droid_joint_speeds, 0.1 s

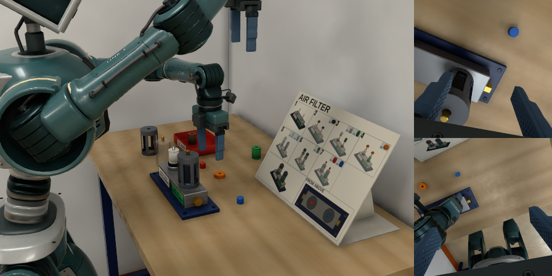R joints 124 4 -86 51 -66 115 -126, 479 -27 477, 0 0 -100, 0 -100 0, 110. L joints 82 34 -82 106 -96 95 -88, 432 108 159, 1 0 -100, 35 -94 0, 73. Torso joints 450. Base. Camera 156 -1096 674, 20 91 -36, 98 -22 -1

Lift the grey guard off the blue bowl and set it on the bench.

[0.00, 0.00, 0.00, -0.01, 0.00, 0.00, -0.01, 0.00, 0.08, 0.28, 0.12, 0.66, 0.22, 0.13, -0.38, 0.32, 0.000, 0.000, 0.000, 0.00]
